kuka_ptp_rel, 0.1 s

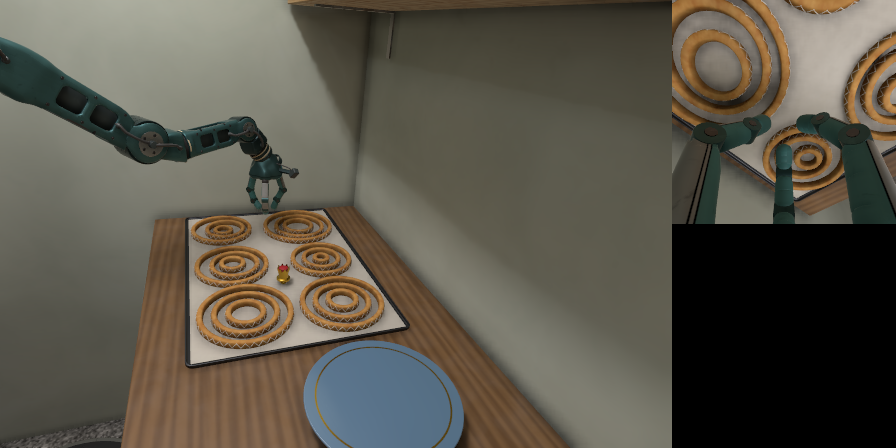R joints -3 45 50 -10 -57 -163, 677 18 103, 0 0 -100, -98 18 0, 31, tips 0 -24 152, 21 12 152, -21 12 152. Torso joints 789. Base. Camera -3 -859 583, 68 60 -43, 68 -73 7

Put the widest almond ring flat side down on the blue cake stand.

PTP_REL {A1 -0.02, A2 -0.13, A3 -0.11, A4 -0.04, A5 0.24, A6 0.08}
GRIP(31.8)
SET_torso({t1 -9.6})
